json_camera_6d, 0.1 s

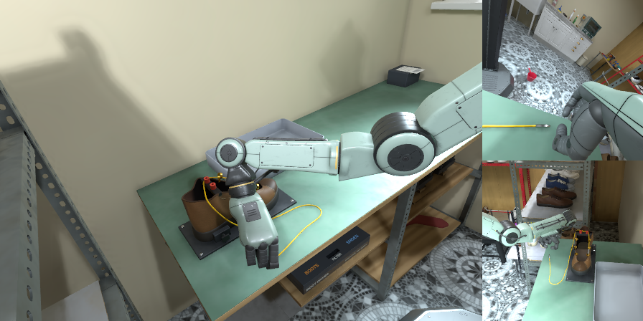R 56 232 696, 9 83 55, 27 51 -82, 8, tips 22 37 128, 23 76 131, 8 53 89, -13 49 79. Base. Camera 622, -13 -83 -55
{"arm": {"position": [0.056, 0.232, 0.696], "rotation": [0.959, -0.222, 0.175, 0.266, 0.507, -0.820], "gripper": 0.008, "thumb": [0.022, 0.037, 0.128], "index": [0.023, 0.076, 0.131], "middle": [0.008, 0.053, 0.089], "ring": [-0.013, 0.049, 0.079]}, "base": [0.000, 0.000, 0.000]}

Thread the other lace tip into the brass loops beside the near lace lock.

{"arm": {"position": [0.057, 0.233, 0.697], "rotation": [0.958, -0.223, 0.178, 0.270, 0.506, -0.819], "gripper": 0.008, "thumb": [0.022, 0.037, 0.128], "index": [0.023, 0.076, 0.131], "middle": [0.008, 0.053, 0.089], "ring": [-0.013, 0.049, 0.079]}, "base": [0.000, 0.000, 0.000]}
